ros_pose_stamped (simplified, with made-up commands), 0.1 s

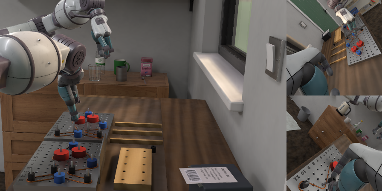R 560 -108 87, 20 9 -98, -22 97 4, 2, tips 21 42 153, 24 73 155, 9 55 78. L 622 257 213, 20 3 -98, -36 93 -4, 23, tips 24 -28 133, 25 -88 136, 9 -54 93. Camera 770 -1279 463, 1 97 -25, 100 0 4
right_pose: {position: {x: 0.5604, y: -0.1078, z: 0.0874}, orientation: {x: -0.109, y: 0.988, z: 0.032, w: 0.103}}
right_gripper: {position: 0.0017}
right_thumb: {thumb_x: 0.0214, thumb_y: 0.0419, thumb_z: 0.1527}
right_index: {index_x: 0.0240, index_y: 0.0726, index_z: 0.1548}
right_middle: {middle_x: 0.0090, middle_y: 0.0554, middle_z: 0.0784}
left_pose: {position: {x: 0.6216, y: 0.2575, z: 0.2126}, orientation: {x: -0.184, y: 0.977, z: -0.002, w: 0.104}}
left_gripper: {position: 0.0230}
left_thumb: {thumb_x: 0.0241, thumb_y: -0.0281, thumb_z: 0.1333}
left_index: {index_x: 0.0250, index_y: -0.0884, index_z: 0.1355}
left_middle: {middle_x: 0.0087, middle_y: -0.0545, middle_z: 0.0925}

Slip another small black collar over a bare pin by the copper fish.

right_pose: {position: {x: 0.5615, y: -0.1072, z: 0.0810}, orientation: {x: -0.109, y: 0.988, z: 0.032, w: 0.102}}
right_gripper: {position: 0.0000}
right_thumb: {thumb_x: 0.0220, thumb_y: 0.0482, thumb_z: 0.1510}
right_index: {index_x: 0.0250, index_y: 0.0655, index_z: 0.1528}
right_middle: {middle_x: 0.0091, middle_y: 0.0554, middle_z: 0.0783}
left_pose: {position: {x: 0.6223, y: 0.2571, z: 0.2131}, orientation: {x: -0.184, y: 0.978, z: -0.002, w: 0.103}}
left_gripper: {position: 0.0233}
left_thumb: {thumb_x: 0.0241, thumb_y: -0.0274, thumb_z: 0.1331}
left_index: {index_x: 0.0251, index_y: -0.0878, index_z: 0.1355}
left_middle: {middle_x: 0.0087, middle_y: -0.0545, middle_z: 0.0926}
